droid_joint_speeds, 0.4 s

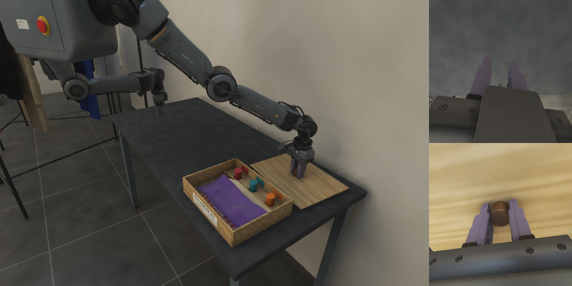R joints 29 30 49 27 11 -67 -31, 374 -701 785, 0 0 -100, 57 82 0, 28. L joints 13 -3 -39 83 35 -95 -42, 450 39 868, 4 4 -100, -70 -71 -6, 28. Torso joints 556. Base. Camera -553 -801 1402, 78 40 -48, 46 -89 1

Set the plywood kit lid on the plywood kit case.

[-0.02, -0.09, 0.04, 0.25, 0.27, -0.15, -0.27, 1.00, 0.00, 0.00, 0.00, -0.01, 0.00, 0.00, 0.00, 0.70, 0.000, 0.000, 0.000, 0.000]
